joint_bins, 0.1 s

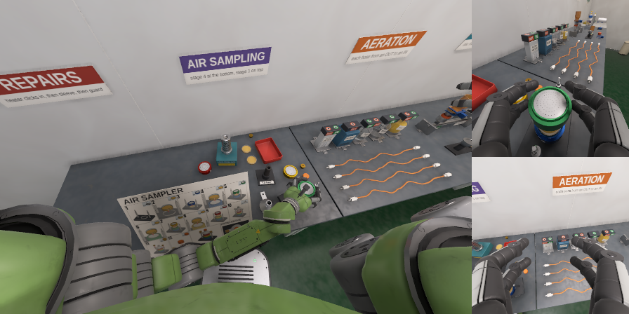R joints 67 27 85 35 115 -145 113, 449 -555 525, 81 11 -58, 14 -99 0, 67, tips 18 -41 147, 18 41 147, -18 41 146, -18 -42 146. L joints -66 -12 28 92 -13 -51 130, 384 -291 135, 64 -67 -38, -73 -69 0, 40, tips 18 30 146, 18 -26 146, -18 -42 147, -18 41 147. Torso joints 703. Base. Camera 104 -1 739, 57 2 -82, 3 -100 0

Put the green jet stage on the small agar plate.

128 128 128 128 128 128 128 134 128 128 128 128 128 128 128 128 128 128 128 128 128 129 124 124 122 134 132 81 128 128 128 128 128 128 128 128 128 128 128 128 128 128 128 128
